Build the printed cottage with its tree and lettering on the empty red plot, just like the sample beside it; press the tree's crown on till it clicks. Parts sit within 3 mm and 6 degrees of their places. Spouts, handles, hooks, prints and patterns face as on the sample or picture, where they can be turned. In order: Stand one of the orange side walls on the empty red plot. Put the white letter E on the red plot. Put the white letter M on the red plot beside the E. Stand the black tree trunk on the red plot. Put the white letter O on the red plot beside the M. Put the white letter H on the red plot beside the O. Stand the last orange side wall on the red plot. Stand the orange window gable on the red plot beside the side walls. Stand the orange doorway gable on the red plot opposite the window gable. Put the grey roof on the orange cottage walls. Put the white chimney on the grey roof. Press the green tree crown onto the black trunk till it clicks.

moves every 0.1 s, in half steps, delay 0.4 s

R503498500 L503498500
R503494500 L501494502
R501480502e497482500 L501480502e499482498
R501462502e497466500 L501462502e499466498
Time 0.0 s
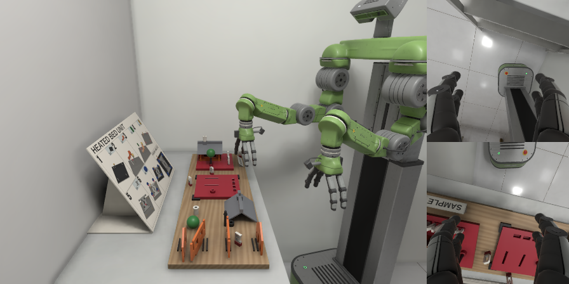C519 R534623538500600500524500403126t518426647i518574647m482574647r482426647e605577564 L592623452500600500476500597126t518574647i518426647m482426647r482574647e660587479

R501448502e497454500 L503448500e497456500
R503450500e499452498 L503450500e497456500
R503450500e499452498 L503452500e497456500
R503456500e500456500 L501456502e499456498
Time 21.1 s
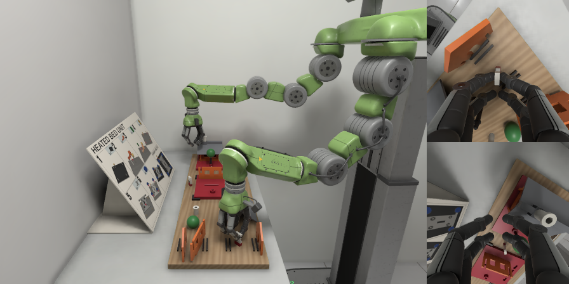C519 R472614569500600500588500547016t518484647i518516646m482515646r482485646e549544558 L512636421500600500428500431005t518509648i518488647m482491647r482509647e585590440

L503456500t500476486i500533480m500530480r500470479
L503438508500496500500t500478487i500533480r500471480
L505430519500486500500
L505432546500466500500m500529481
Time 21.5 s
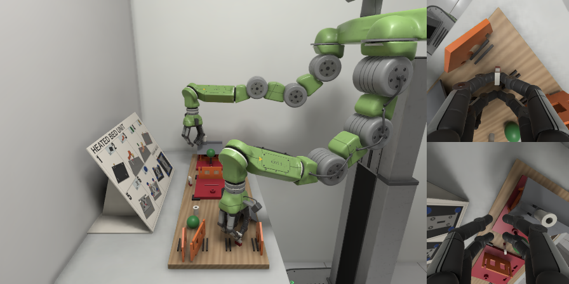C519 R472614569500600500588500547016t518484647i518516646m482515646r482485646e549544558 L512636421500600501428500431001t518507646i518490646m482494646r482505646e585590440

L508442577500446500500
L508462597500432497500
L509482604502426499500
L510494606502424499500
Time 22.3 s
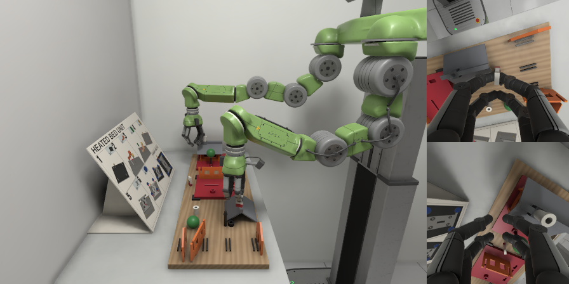C519 R472614569500600500588500547016t518484647i518516646m482515646r482485646e549544558 L513617443500600500476500403000t518506646i518490646m482494645r482504645e587578446

L510496603503422500500
L510494606503424500500
L510496606501424502500
L510496606501422502500
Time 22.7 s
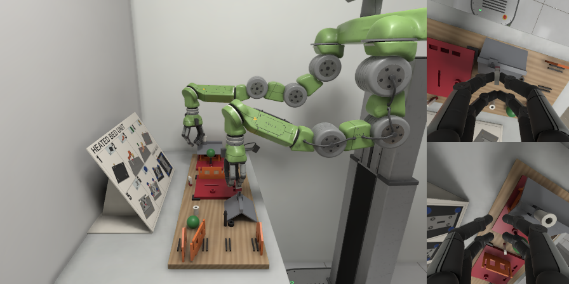C519 R472614569500600500588500547016t518484647i518516646m482515646r482485646e549544558 L515616463500600499523499403000t518506646i518490646m482494645r482504645e590573453

Re496502501 L510496603503424500500e485462539
L512502602503424500500
L510512598501426502500
L509534578501440502500
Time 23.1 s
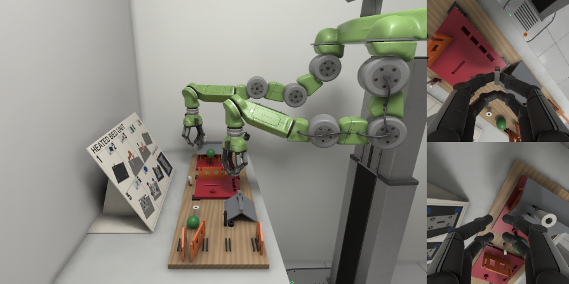C519 R472614569500600500588500547016t518484647i518516646m482515646r482485646e549544558 L517616488500600499576500435000t518506646i518490646m482494645r482504645e589567461

L507548555503458500500
Re496492501 L505552529503476500500
L502546509
L502540499501498502500
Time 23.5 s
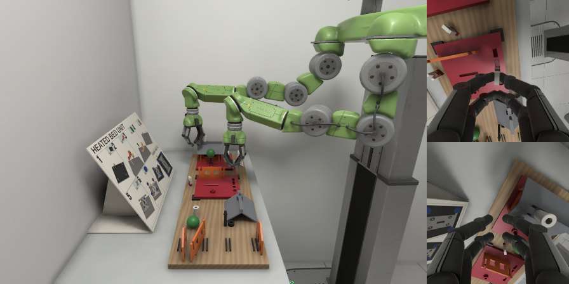C519 R472615569500600500588500547016t518484647i518516646m482515646r482485646e549544558 L519617507500600499597500477000t518506646i518490646m482494645r482504645e586561469

L502534496
L503518498
L503506498
hold
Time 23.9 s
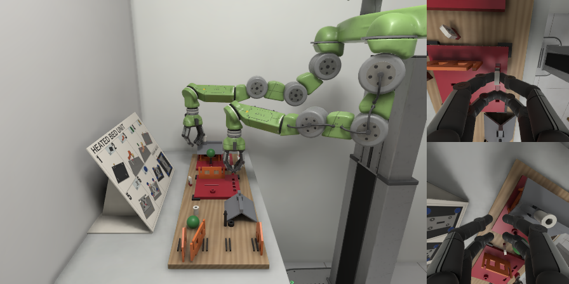C519 R472615569500600500588500547016t518484647i518516646m482515646r482485646e549544558 L519627515500600499600500498000t518506646i518490646m482494645r482504645e584563473

hold
hold
hold
L502498496
hold
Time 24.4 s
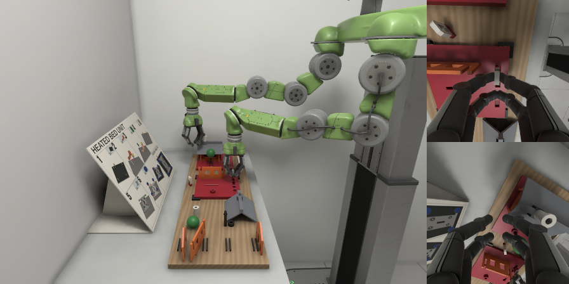C519 R472615569500600500588500547016t518484647i518516646m482515646r482485646e549544558 L519631515500600500600500498000t518506646i518490646m482494645r482504645e585566473

L502498496
hold
hold
hold
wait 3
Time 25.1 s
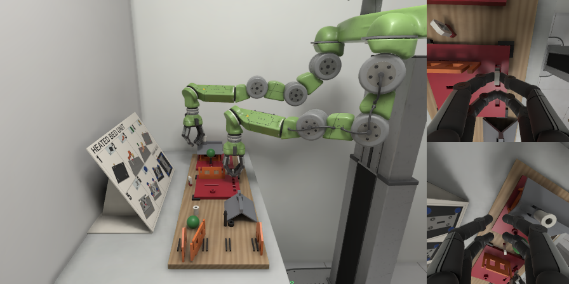C519 R472615569500600500588500547016t518484647i518516646m482515646r482485646e549544558 L519631515500600500600500498000t518506646i518490646m482494645r482504645e585566473

L504500499
L507504500500498500500
L507508500501496502500
L506510498
L503510498
L502510499
L500510497
L503512498
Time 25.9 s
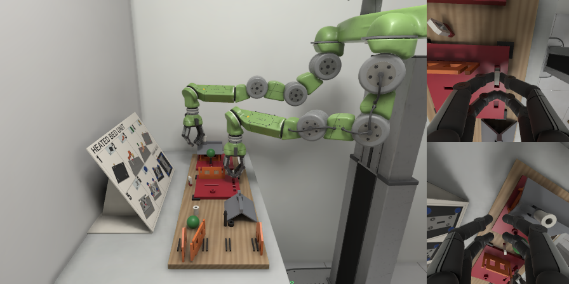C519 R472615569500600500588500547016t518484647i518516646m482515646r482485646e549544558 L520633515499600500600501500000t518506646i518490646m482494645r482504645e585566473

L505512496
L505512496
L505512496
L505512496499500498500
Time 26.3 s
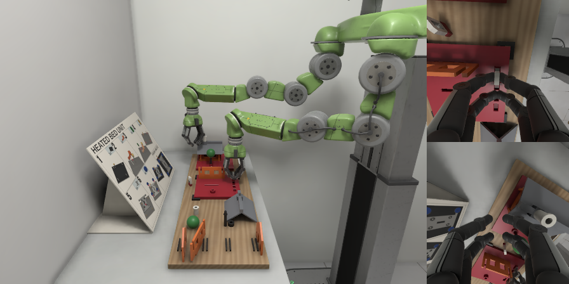C519 R472615569500600500588500547016t518484647i518516646m482515646r482485646e549544558 L520635515499600500600501500000t518506646i518490646m482494645r482504645e585567473

hold
hold
hold
hold
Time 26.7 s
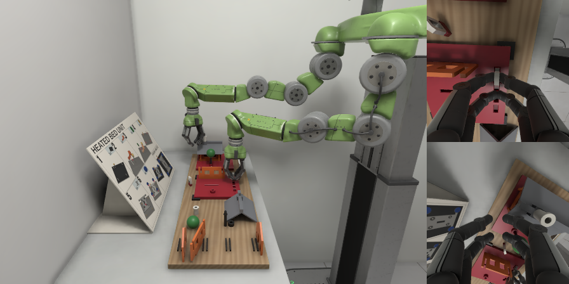C519 R472614569500600500588500547016t518484647i518516646m482515646r482485646e549544558 L520636515499600501600501500000t518506646i518490646m482494645r482504645e586568472

L503508498t500489495i500518492m500516492r500484492
L503504498t500501500i500501500m500501500r500499500
Li500499500m500499500r500501500
Lt500501500i500499500m500499500r500501500
Lt500501499i500499499m500499499r500501499
Lt500502499i500498499m500498499r500502499
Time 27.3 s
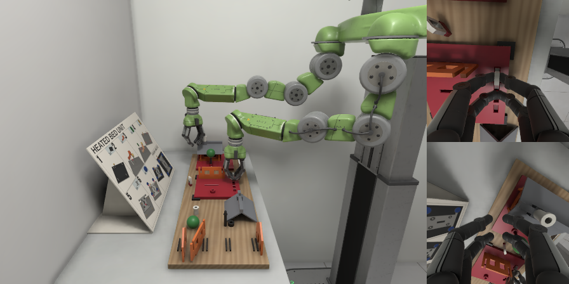C519 R472614569500600500588500547016t518484647i518516646m482515646r482485646e549544558 L520636515499600501600501500001t518507646i518490646m482494645r482505646e585568472

L503498498t500506500i500495500m500495500r500507500
L503490498t500506501i500494501m500494501r500507501
L502472499i500496501r500506501
R504498495 L502456496i500500501m500497501
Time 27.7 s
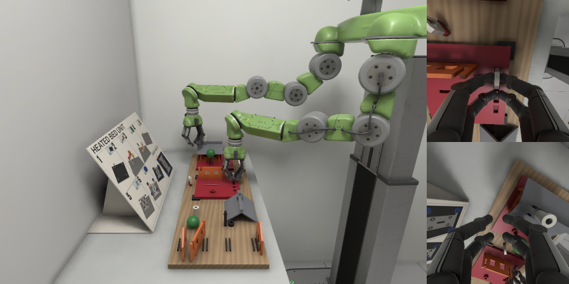C519 R472615569500600500588500547016t518484647i518516646m482515646r482485646e549544558 L520636515499600500600501500006t518509646i518487646m482492646r482507646e585568473

R504494482 L500448480i500503500r500502500
R504494462e499520483 L497448460
R505500431e503542468 L492460440500498500500m500499500r500501500e499492488
R506512405 L490478424t500503500i500498500m500496500r500503500
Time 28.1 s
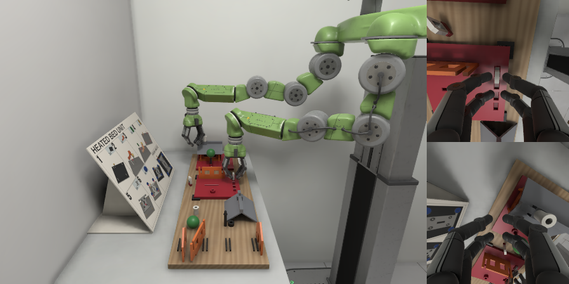C519 R472615569500600500588500547016t518484647i518516646m482515646r482485646e549544558 L520634515499600500600501500017t518515646i518482646m482487646r482513646e585567473

R505514388 L487490407500498500500i500497500r500504500
R505518381 L484494389500498500500i500497500
R506522380 L482496378499496498500
R506522380 L481498373
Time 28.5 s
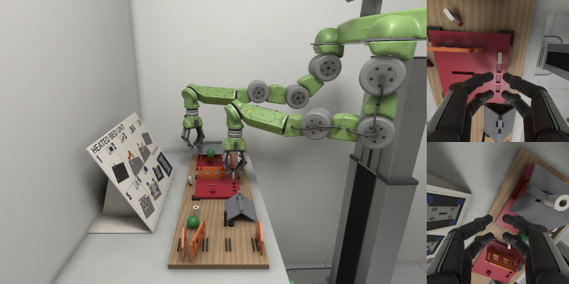C519 R472615559500600500588500547016t518484647i518516646m482515646r482485646e550548554 L518624506499600500600501500015t518515647i518485647m482485647r482515646e587564469

R504524384 L481500373
R505526388 L480498372498498501500
R504530404 L480498372498496501500
R504532429 L480498375497496500500
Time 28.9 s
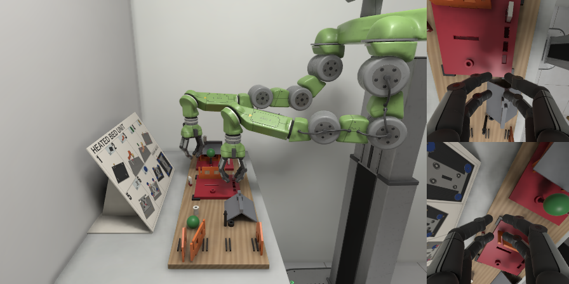C519 R473619538500600501588500547016t518484647i518516646m482515646r482485646e550552543 L515623486500600501600500502020t518518647i518482647m482482647r482518646e589564461

R504534459 L482500383497496500500
R503530485 L484506397
R503516498 L490514427
R504504502 L496516458
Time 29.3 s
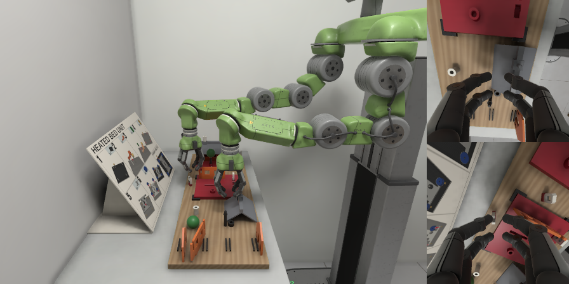C519 R473624514500600501588499547016t518484647i518516646m482515646r482485646e548553531 L511623459500600501600500504021t518518647i518482647m482482647r482519646e588565452

L499512483
hold
hold
hold
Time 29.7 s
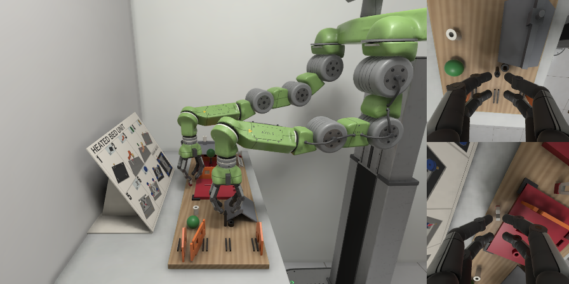C519 R473631508500600500588500547016t518484647i518516646m482515646r482485646e547554528 L507625436500600500600500506021t518518647i518482647m482482647r482519646e584565445

L502498503500498500500
hold
L503498500500500500500
R505498504 L503498500
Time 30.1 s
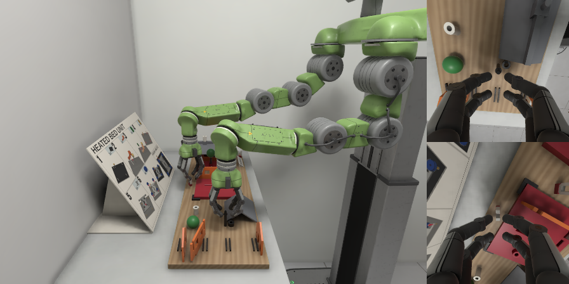C519 R473631509500600500588500547016t518484647i518516646m482515646r482485646e547554528 L506626435500600500600500506021t518518647i518482647m482482647r482519646e584566445

hold
hold
hold
hold
hold
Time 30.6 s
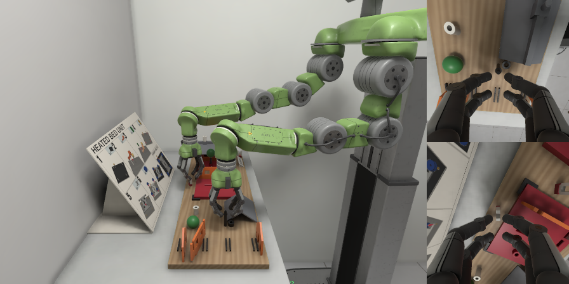C519 R473631509500600500588500547016t518484647i518516646m482515646r482485646e547554528 L506626435500600500600500506021t518518647i518482647m482482647r482519646e583566445

hold
R504508502
R504518502500502500500
R504524502
R503520500t500503500i500498500m500498500r500502500
R504514502t500505500i500496500m500496500r500504500
R504506502t500505500i500496500
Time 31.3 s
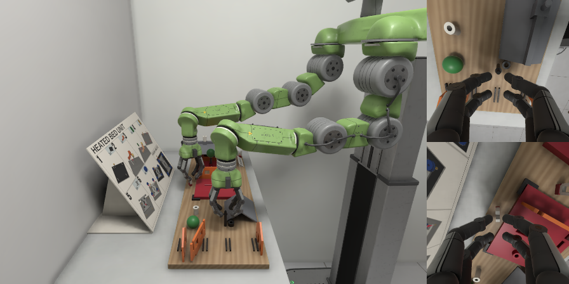C519 R473632509500600500588500547016t518484647i518516646m482515646r482485646e547554528 L506626435500600500600500506021t518518647i518482647m482482647r482519646e583566445

Rt500505500i500496500m500496500r500504500
Rt500505500i500496500m500496500r500504500
Rt500505500i500495500m500496500r500504500
Rt500500499i500500499m500496501r500504501
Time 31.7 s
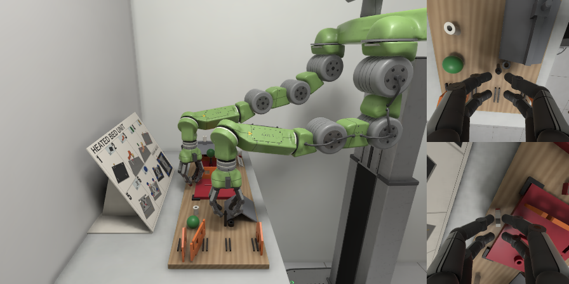C519 R473636509500600500589499547010t518488647i518514646m482513646r482487646e546555528 L506626435500600500600500506021t518518647i518482647m482482647r482519646e583566445

Rt500499499i500500499m500496500r500504500
R504494502t500503499i500497499m500499500r500501500
R507478502t500512496i500485495m500488494r500512494 Le494516499
R511460502500502500500t500520491i500473487m500477486r500523486
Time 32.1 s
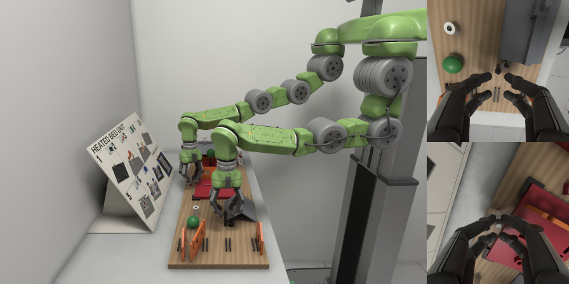C519 R473636509500600500589500546005t518491647i518512647m482509646r482491646e546555528 L507626435500600500600500506021t518518647i518482647m482482647r482519646e583566445

R534452502500508500500t500524486i500465479m500470480r500530480
R562454498500518500500e560548510
R593472497500528500500
R612488498500534500500
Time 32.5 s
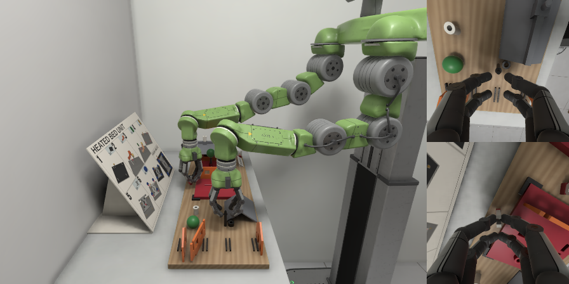C519 R473635509500600500589500546004t518492647i518512647m482506646r482494646e546555528 L506626435500600500600500506021t518518647i518482647m482482647r482519646e583567445

R622504498500536497500
R622508495500536497500
R615514496500536497500
R603516497500532497500
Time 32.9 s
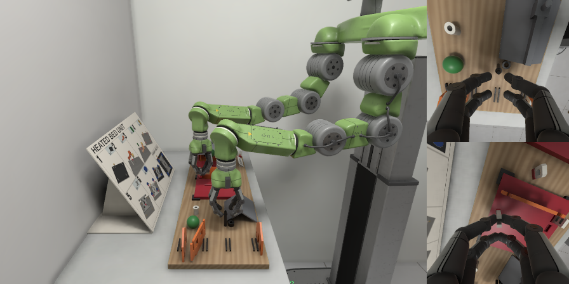C519 R487626508499600500594501533001t518494646i518511647m482505645r482495645e559564530 L506626435500600500600500506021t518518647i518482647m482482647r482519646e583568445

R576520497500524497500
R547522499500514497500
R523518500
R508508501500502497500
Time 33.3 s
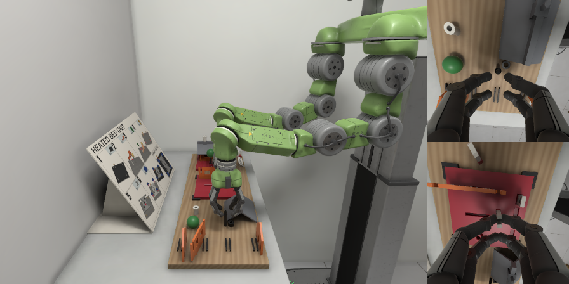C519 R511628507499600500600501508001t518494646i518511647m482505645r482495645e581576534 L507626435500600500600500506021t518518647i518482647m482482647r482519646e583568445

hold
hold
hold
hold
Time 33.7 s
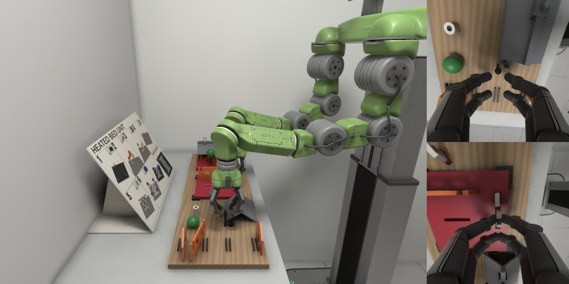C519 R519631507500600500600500499001t518494646i518511647m482505645r482495645e590581536 L507626435500600500600500506021t518518647i518482647m482482647r482519646e583568445

hold
hold
hold
hold
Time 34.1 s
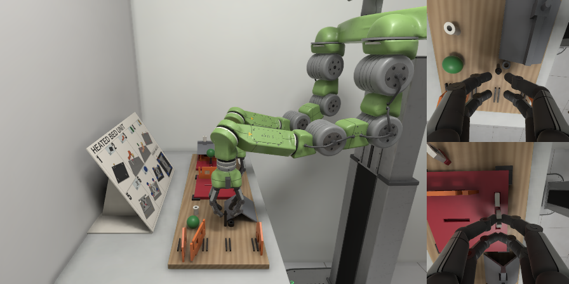C519 R519631507500600500600500499001t518494646i518511647m482505645r482495645e590580536 L506626435500600500600500506021t518518647i518482647m482482647r482519646e583568445

hold
R502500499
hold
hold
R501498502
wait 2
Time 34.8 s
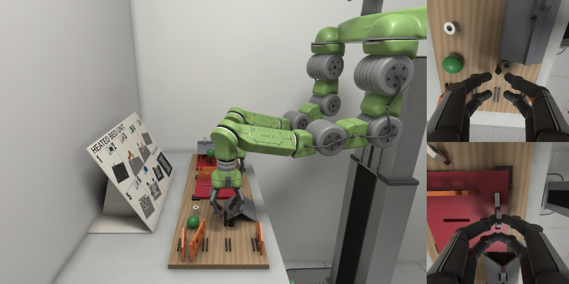C519 R519631507500600500600500499001t518494646i518511647m482505645r482495645e590581536 L506626435500600500600500506021t518518647i518482647m482482647r482519646e583568445

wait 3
R501502502
R500506503498502497500
R498508504499502496500
R500508503
R501510502
R503510500
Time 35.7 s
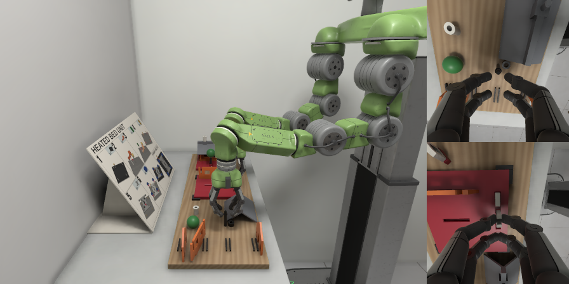C519 R519632507501600500600499499001t518494646i518511647m482505645r482495645e589581536 L507626435500600500600500506021t518518647i518482647m482482647r482519646e583568445

R503510500
R503510500
R504512502
R502512503
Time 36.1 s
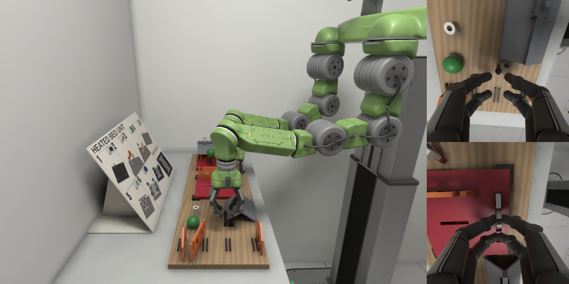C519 R519634507503600500600497498001t518494646i518511647m482505645r482495645e588581535 L506626435500600500600500506021t518518647i518482647m482482647r482519646e583568445

R504512502
hold
R505510504499500498500
hold
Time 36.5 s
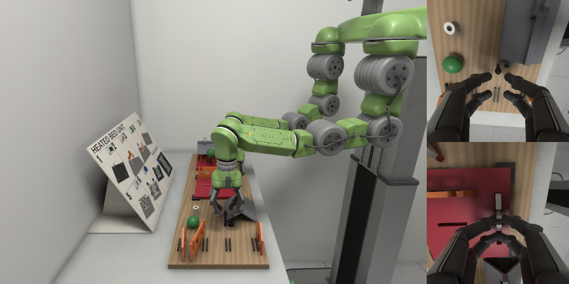C519 R519636507502600500600498498001t518494646i518511646m482505645r482495645e589582535 L507626435500600500600500506021t518518647i518482647m482482647r482519646e583568445

hold
hold
R504508502t500517492i500473486m500478487r500522487 L501510504
R501506502t500506497i500490496m500492496r500508496 L500524507
